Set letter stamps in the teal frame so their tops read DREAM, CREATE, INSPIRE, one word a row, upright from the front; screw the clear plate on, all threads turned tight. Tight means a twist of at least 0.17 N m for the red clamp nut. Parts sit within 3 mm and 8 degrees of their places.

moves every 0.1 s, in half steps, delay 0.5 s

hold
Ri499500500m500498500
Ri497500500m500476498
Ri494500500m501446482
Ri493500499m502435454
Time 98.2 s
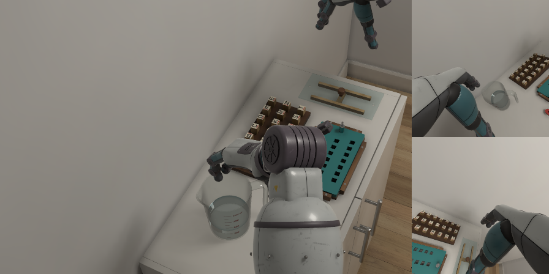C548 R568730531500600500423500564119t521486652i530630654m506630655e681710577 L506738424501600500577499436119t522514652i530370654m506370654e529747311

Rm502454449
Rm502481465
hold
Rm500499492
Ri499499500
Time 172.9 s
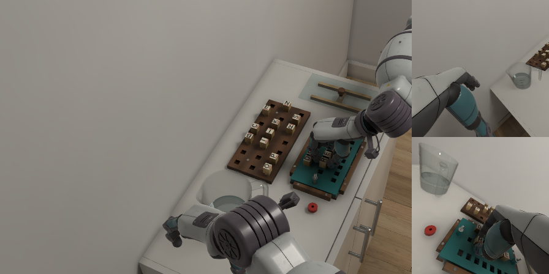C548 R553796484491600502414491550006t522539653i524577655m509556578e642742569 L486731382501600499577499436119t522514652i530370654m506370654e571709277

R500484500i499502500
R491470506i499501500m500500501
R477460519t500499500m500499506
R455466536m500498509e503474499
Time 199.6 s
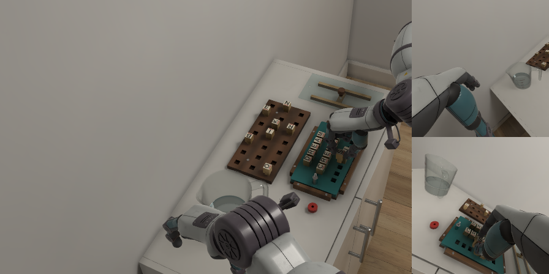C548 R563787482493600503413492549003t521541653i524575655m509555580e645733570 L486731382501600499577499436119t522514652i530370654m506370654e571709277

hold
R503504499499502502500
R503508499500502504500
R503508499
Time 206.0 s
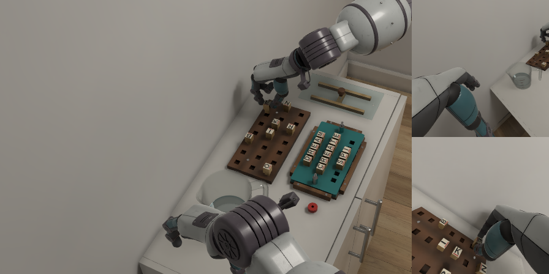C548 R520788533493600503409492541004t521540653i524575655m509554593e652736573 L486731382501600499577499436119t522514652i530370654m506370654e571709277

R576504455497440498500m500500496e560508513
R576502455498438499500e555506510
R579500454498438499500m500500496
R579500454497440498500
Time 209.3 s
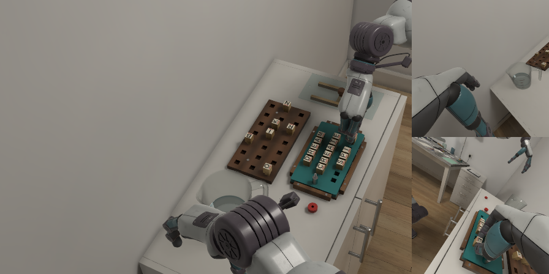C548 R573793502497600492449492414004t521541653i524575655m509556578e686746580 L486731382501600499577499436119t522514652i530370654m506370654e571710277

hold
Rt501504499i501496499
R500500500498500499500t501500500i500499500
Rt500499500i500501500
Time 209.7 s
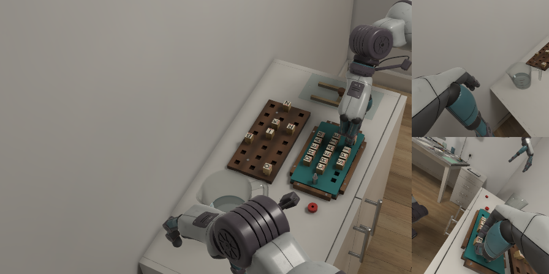C548 R573795502497600492449492414004t521541653i524575655m509556578e686747580 L486731382501600499577499436119t522514652i530370654m506370654e571710277

hold
Rt500499500i500501500
Ri500501500
Rt500497500i499504500
Ri499503500
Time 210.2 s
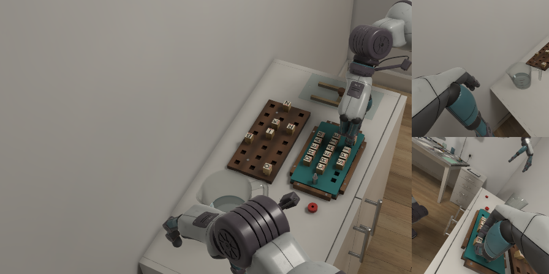C548 R573795502497600491449491414005t522540653i524576655m509556578e686747580 L486731382501600499577499436119t522514652i530370654m506370654e571710277

Rm500500502
Rt500499500m500498509
R500494500t500499500m500499506
R500484500m500499509
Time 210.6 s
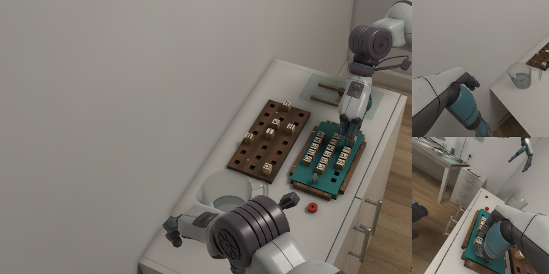C548 R573795502497600491449491414007t521539653i524577655m509556578e686747580 L486731382501600499577499436119t522514652i530370654m506370654e571710277

R492472502m500500507e493484500
R474462508e475478499
R446466516502498501500m499500503e451480496
R417484525e431496491
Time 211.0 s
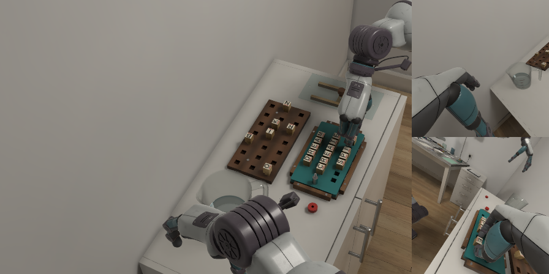C548 R573795502497600491449491414010t521537653i523580655m509554584e686747580 L486731382501600499577499436119t522514652i530370654m506370654e571710277

R398496530502496501500e418504485
R395502530502496501500e409502480
R399502528502496501500e415502479
R405502527e423506477
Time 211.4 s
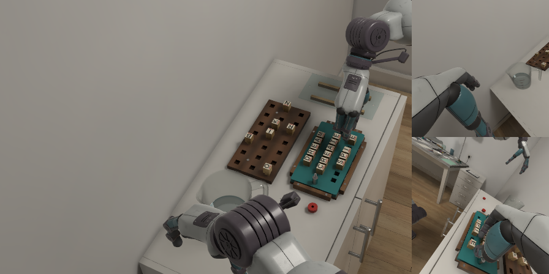C548 R569789504497600492449491414011t521536653i523580655m509554592e684744580 L486731382501600499577499436119t522514652i530370654m506370654e571709277

R423512523502498504500e438506479
R449528516
R473536510
R491530504
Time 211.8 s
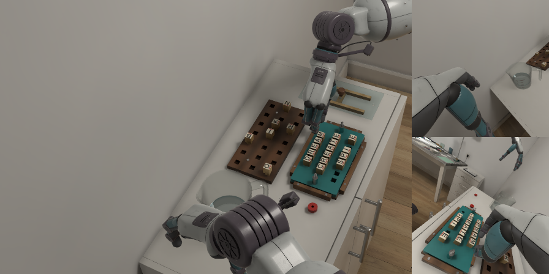C548 R548788510497600492452492413011t521536653i523580655m508554593e667744577 L486731382501600499577499436119t522514652i530370654m506370654e571709277

R499518502
R500510500
R500506500
hold
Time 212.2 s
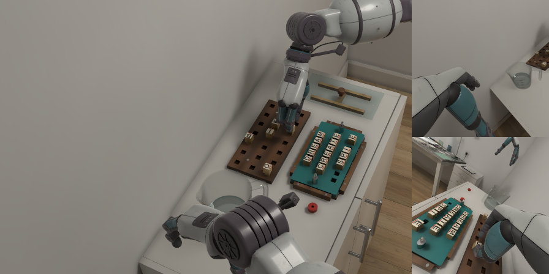C548 R534792514496600493453492412011t521536653i523580655m508554593e653746573 L486731382501600499577499436119t522514652i530370654m506370654e571709277

hold
hold
Rt500503500i500495500
Rt500505500i501494500
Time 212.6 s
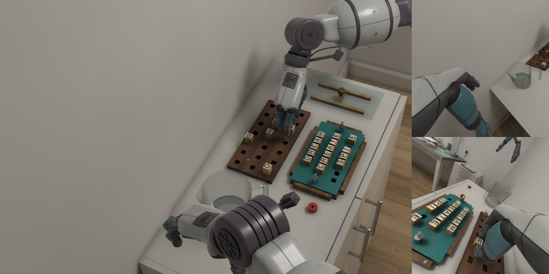C548 R533795514496600493453492412011t521536653i523580655m508554593e652748573 L486731382501600499577499436119t522514652i530370654m506370654e571709277

Ri501494500
R499496502t500504500i501495500
R499488502t500502499i500496499
R500478500t501505498i501493497m500500497
R504464498500508500500t501509497i501490496m501499496
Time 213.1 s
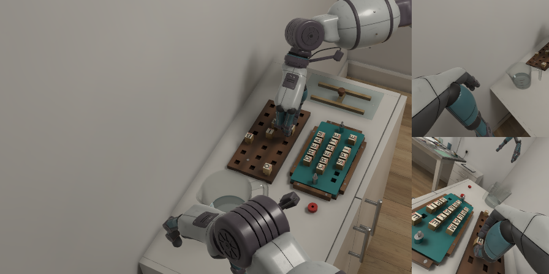C548 R533796514496600493453492412008t521537653i523578655m508554593e652749573 L486731382501600499577499436119t522514652i530370654m506370654e571709277

R507452497500518500500i501492497m501500496e522464511
R517450491500534500500t501510498m500500496
R530458485500548500500m500500496
R543476484500556500500m500500496
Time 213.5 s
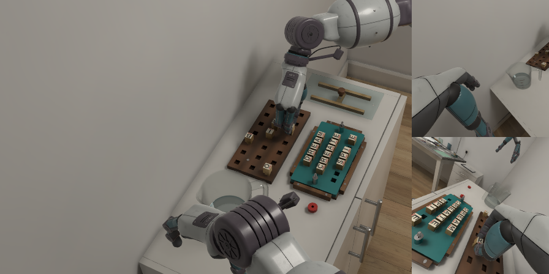C548 R533794515496600493453492412005t521539653i524574655m508554593e652748573 L486731382501600499577499436119t522514652i530370654m506370654e571709277

R549490481500556500500e572454520
R551498477498556499500m500500496e563454515
R549500476498556499500
R549500476500556500500m500500496
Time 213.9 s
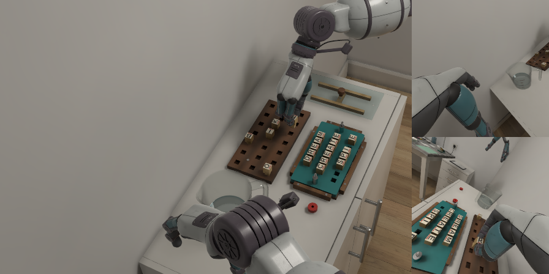C548 R536784513495600494437492422003t521540653i524573654m509554587e657742575 L486731382501600499577499436119t522514652i530370654m506370654e571709277

R549500476500556500500
R549500476500556500500t502508498m500501498
R549500476500556500500
R548500478500556500500e491492499
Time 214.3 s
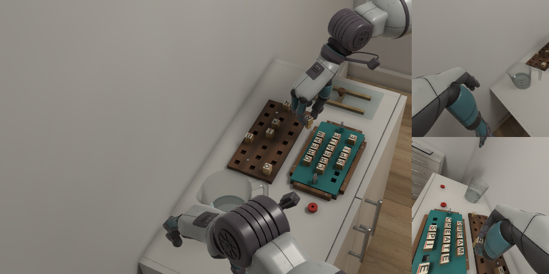C548 R546782509494600496411493454003t521540653i524574655m509554582e671732579 L486731382501600499577499436119t522514652i530370654m506370654e571709277

R548500478500556500500e475486494
R548504478501556498500e462488493
R546510478501554498500e450494491
R535524484501542498500e452504490
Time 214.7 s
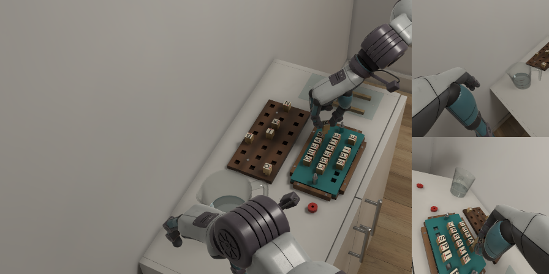C548 R557782504492600499400492494004t521540653i524573655m509555579e677728579 L486731382501600499577499436119t522514652i530370654m506370654e571709277

R522534490501526498500e465512493
R509534496502512497500
R504528498
R500516500
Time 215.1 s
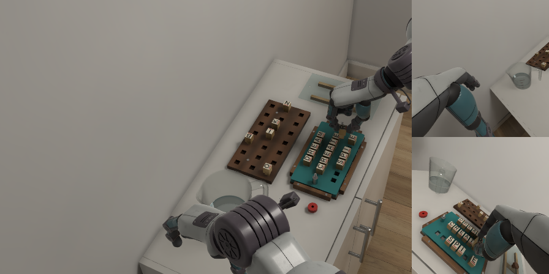C548 R567782499492600501406492534004t521540653i524573655m509555579e674727579 L486731382501600499577499436119t522514652i530370654m506370654e571709277

R500508500
hold
hold
hold
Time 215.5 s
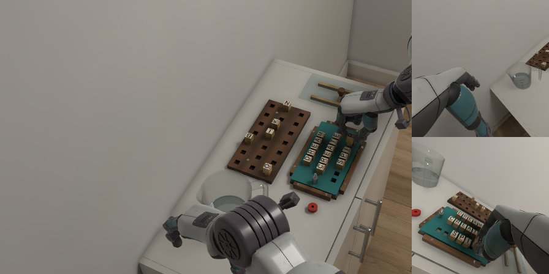C548 R572789497493600502413492549004t521540653i524573655m509555579e667729577 L486731382501600499577499436119t522514652i530370654m506370654e571709277

R498500499499500497500
R497502498499502495500
R496504500
R497506501499502497500
R500508500
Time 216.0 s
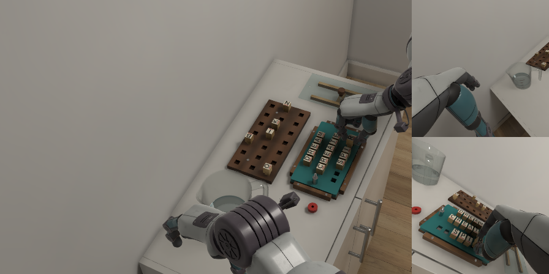C548 R572790497493600503413493549004t521540653i524573655m509555579e666730577 L486731382501600499577499436119t522514652i530370654m506370654e571709277

R500508500
R500508500
R500510500
R501510498
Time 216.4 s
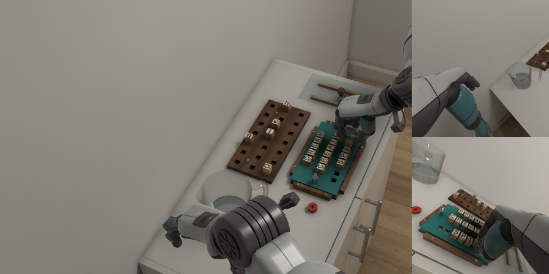C548 R571791497496600502414495550004t521540653i524573655m509555579e665730577 L486731382501600499577499436119t522514652i530370654m506370654e571709277

R500510500
R500510500
R500510500
R500508500
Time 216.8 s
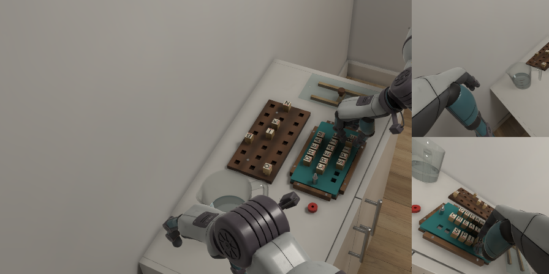C548 R571793497496600502414496550004t521540653i524573655m509555579e664731577 L486731382501600499577499436119t522514652i530370654m506370654e571709277

hold
hold
hold
Rt501505499i501496499
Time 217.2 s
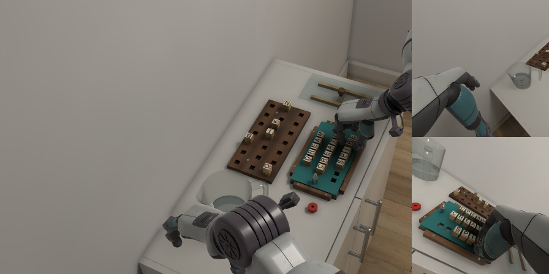C548 R571795497496600502414496550004t521540653i524573655m509555579e664733577 L486731382501600499577499436119t522514652i530370654m506370654e571709277

Rt500501500i500499500
Rt500499500i500501500
hold
Rt500499500i500501500
Ri500501500
Rt500496500i499504500
hold
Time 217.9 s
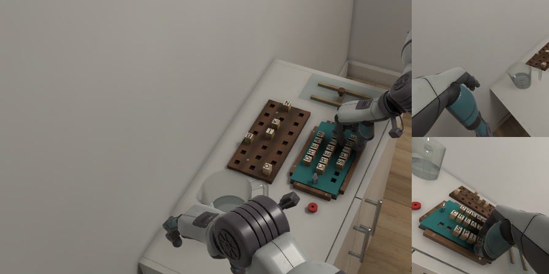C548 R571796497496600502414496550005t521539653i524574655m509555579e664734577 L486731382501600499577499436119t522514652i530370654m506370654e571709277

Rt500498500i499504500
hold
R500496500t501501500
R500486500i499503500e500484500
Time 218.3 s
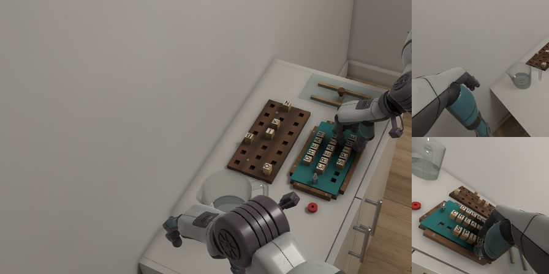C548 R571796497496600502414496550007t521538653i524575655m509555579e664734577 L486731382501600499577499436119t522514652i530370654m506370654e571709277

R489472503e495474497
R473458507i500499500
R447464515502498501500i500499500m500499503
R418482523m500500507e471490494
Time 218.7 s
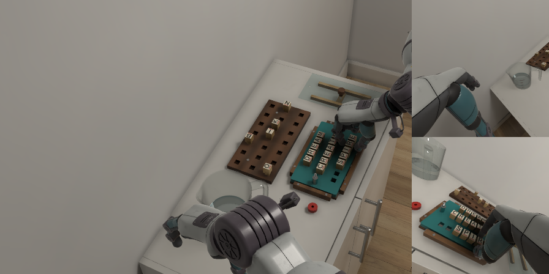C548 R571796497496600502414496550011t521535653i523578654m509555579e664734577 L486731382501600499577499436119t522514652i530370654m506370654e571709277

R401496529499498502500i500501500m500500510e462498489
R395500530501498503500e457502486
R395500530500496504500m500500506e456504483
R395500530e455506482
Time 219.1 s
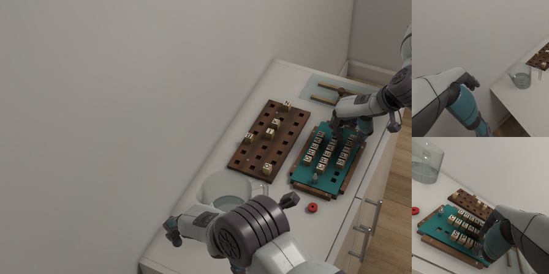C548 R569790498496600502414496550011t522536653i523580654m509555579e663729577 L486731382501600499577499436119t522514652i530370654m506370654e571709277

R398500530500498504500e455510482
R402502527501498505500m499500501e452506478
R421514522
R449530516501498503500m500500501
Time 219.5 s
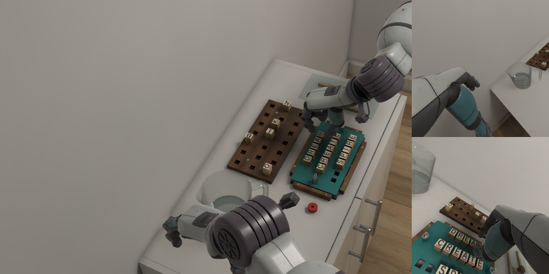C548 R549788503496600503413495549011t522536653i523580655m509554589e655728574 L486731382501600499577499436119t522514652i530370654m506370654e571710277

R474538508501498503500
R491532504
R499520502
R500512500
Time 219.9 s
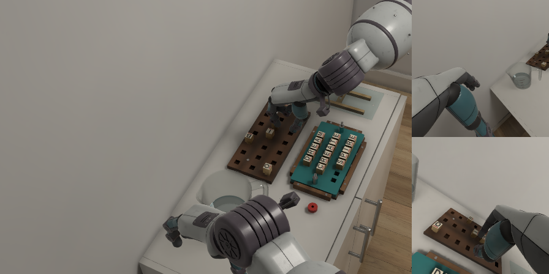C548 R527788510494600502412494547011t522536653i523580655m509554592e645729570 L486731382501600499577499436119t522514652i530370654m506370654e571709277

hold
R500502500
hold
hold
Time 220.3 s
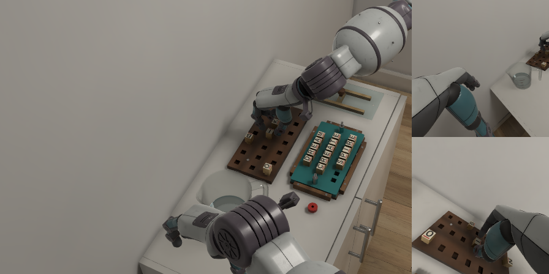C548 R520794512493600503412493546011t522536653i523580655m509554593e641734568 L486731382501600499577499436119t522514652i530370654m506370654e571709277

hold
Rt500504500i500498500
R503498499t500505500i501494500
Rt500505500
R500494500t499505500i500496500
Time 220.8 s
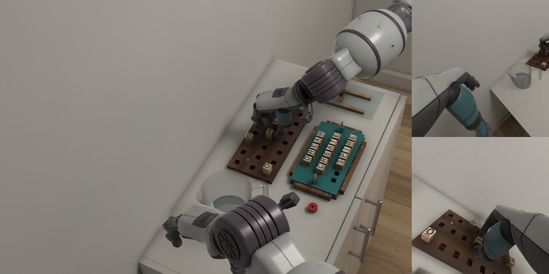C548 R520796512493600503412492546011t522536653i523580655m509554593e641735568 L486731382501600499577499436119t522514652i530370654m506370654e571709277

R500486500t500501500i499500500e500486500
R500474500500502500500t500504498i500496498m500500498e498478499
R505454496500512500500t501508497i501492497m500499496e491472495
R510442487500526500500t501509497e479466488
R525448471500542500500m500500496e464468478
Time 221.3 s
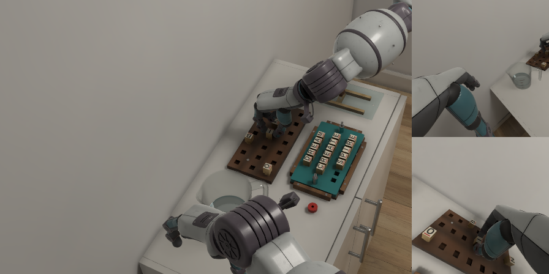C548 R520795512493600503412492546005t522540654i524576655m509554593e641735568 L486731382501600499577499436119t522514652i530370654m506370654e571709277

R542468453501554498500m500500496e449476469
R550486444501560498500m500500496e436484459
R551496442501562498500t501507498m500500496e433468453
R552502440500562496500e432434443
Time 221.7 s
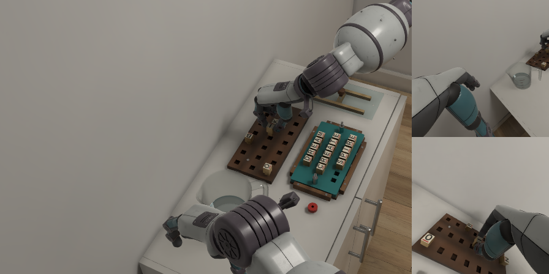C548 R521788511493600503415492552003t521541653i524575654m509554590e640731568 L486731382501600499577499436119t522514652i530370654m506370654e571710277

R554500441500562496500m500500496e434410432 Le500500500
R554498441502562497500e438406425
R554498441502562497500e444404419
R553498443500562496500m500501498e452406417
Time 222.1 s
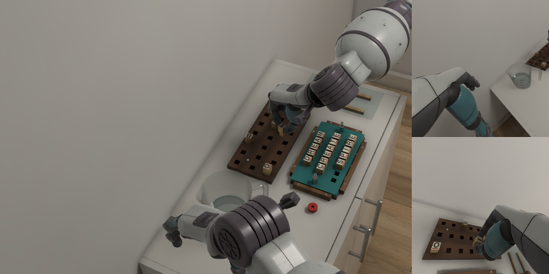C548 R530782502494600504441493581002t521542653i524575654m509554585e631726562 L486731382501600499577499436119t522514652i530370654m506370654e571710277

R553500443499562497500e460410415
R553500443499562497500e468408410
R552502445500558496500e473418414
R539506455499542495500e486402403
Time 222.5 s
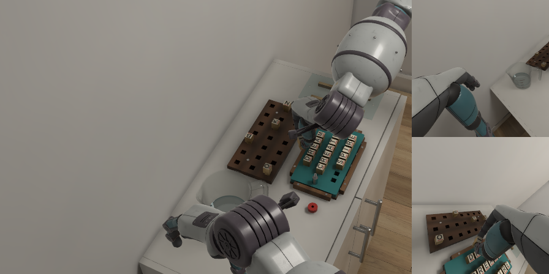C548 R541782490497600506483494598003t521541653i524575654m509554581e618710550 L486731382501600499577499436119t522514652i530370654m506370654e571709277

R524512472498526496500e501378382
R515512486498520499500e508392386
R514510488500518500500e506426408
R510516492498512499500e498464441
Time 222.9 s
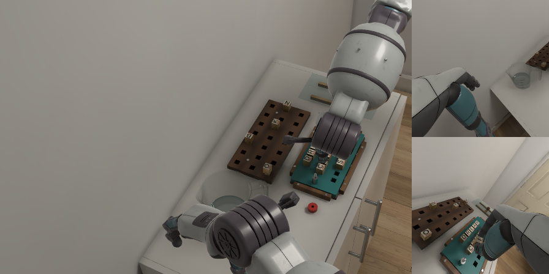C548 R553783478500600506527494596003t521541653i524575654m509555579e610690532 L486731382501600499577499436119t522514652i530370654m506370654e571710277

R504520498498506499500e494490468
R499518502e493502489
R499510502500500500500
R500504500
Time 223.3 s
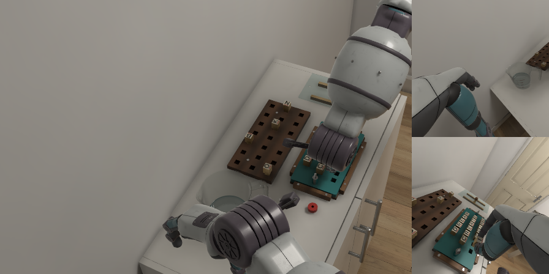C548 R558785472502600506546494589003t521541653i524575654m509555579e609668510 L486731381501600499577499436119t522514652i530370654m506370654e571709277

hold
hold
hold
hold
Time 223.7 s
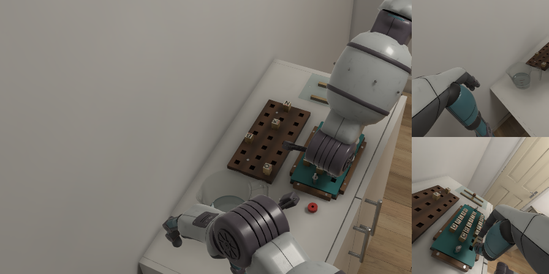C548 R559789471503600505550494587003t521541653i524575654m509555579e608664501 L486731382501600499577499436119t522514652i530370654m506370654e571709277

R499504497e500492481
R499508495502502501500e498486464
R497510493503504502500e496486460
R498510496e497486466
R499508497e499490478
